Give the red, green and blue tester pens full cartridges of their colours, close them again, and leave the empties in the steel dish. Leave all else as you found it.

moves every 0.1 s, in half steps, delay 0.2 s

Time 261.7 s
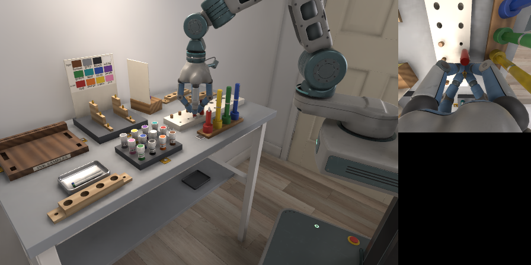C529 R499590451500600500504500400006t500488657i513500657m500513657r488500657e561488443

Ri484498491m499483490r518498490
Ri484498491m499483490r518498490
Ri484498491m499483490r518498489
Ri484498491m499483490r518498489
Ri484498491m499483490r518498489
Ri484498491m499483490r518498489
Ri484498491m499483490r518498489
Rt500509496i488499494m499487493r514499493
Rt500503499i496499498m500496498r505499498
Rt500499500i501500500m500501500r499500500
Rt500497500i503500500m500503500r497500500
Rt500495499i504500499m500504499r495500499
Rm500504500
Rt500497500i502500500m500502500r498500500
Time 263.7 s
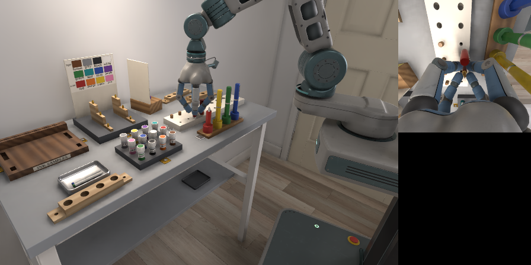C529 R499587451500600500504500400018t500481657i518500657m500519658r481500657e563487442

R522434466
R535450445
R541462436e548482465
R540472438
R532504453
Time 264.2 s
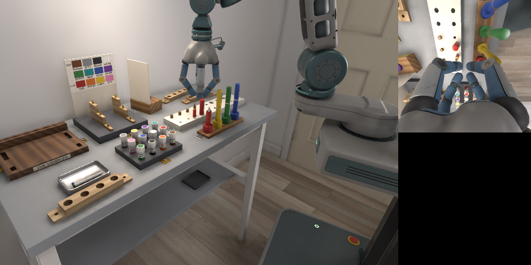C529 R504571444499600500504500400019t500481657i518500657m500519658r481500657e572483439

R519536470
R508548488
R503544497
R502534499
R500522500
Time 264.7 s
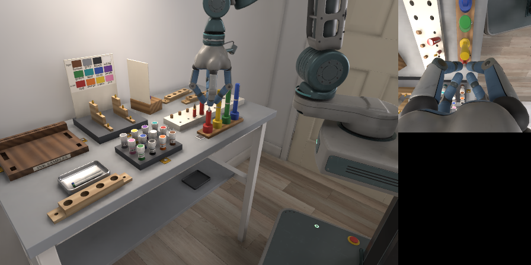C529 R511574433500600500504500400019t500481657i518500657m500519658r481500657e578482434

R500512500
hold
hold
hold
Rt500505500i495500500m500494500r504500500
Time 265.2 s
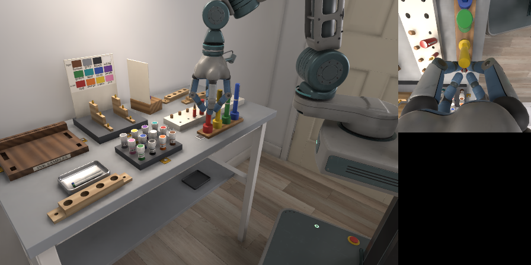C529 R511580433500600500504500400019t500481657i518500657m500519658r481500657e575482434

hold
Rt500505500i495500500m500494500r504500500
Rt500505500i495500500m500494500r504500500
Rt500505500i495500500m500494500r504500500
Ri495500500m500499499r504500500
Rt500500499i494500499r505500500
